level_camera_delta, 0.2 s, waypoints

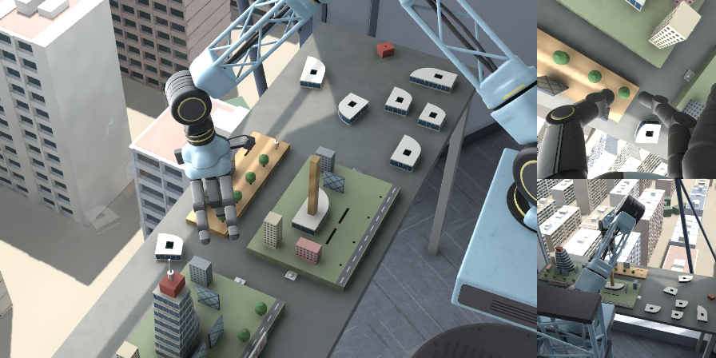R -101 1375 1261, 21 98 -6, 1 -7 -100, 37, tips 0 -31 176, 30 124 158, 0 29 178, -30 124 157. Base. Camera 1466, 0 72 69, 100 0 0

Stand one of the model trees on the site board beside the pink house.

R496506502501499500501t500500500i500501499m500500499r500499501 B500500500
